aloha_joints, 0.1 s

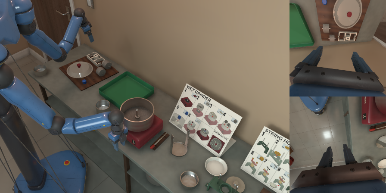R joints 6 24 88 0 -111 41, 567 -268 1038, 0 0 -100, 73 68 0, 36. L joints 61 24 105 0 -113 -31, 332 665 1137, 14 24 -96, -50 85 14, 94. Torso joints 832. Base. Camera 656 -1189 2278, 4 72 -69, 100 -5 0
[1.058, 0.423, 1.826, -0.001, -1.968, -0.544, 1.00, 0.107, 0.416, 1.529, -0.002, -1.943, 0.717, 0.39, 0.832, 0.000, 0.000, 0.000]

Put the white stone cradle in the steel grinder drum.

[1.070, 0.430, 1.800, 0.011, -1.944, -0.548, 0.66, 0.107, 0.416, 1.531, -0.002, -1.944, 0.717, 0.39, 0.832, 0.000, 0.000, 0.000]
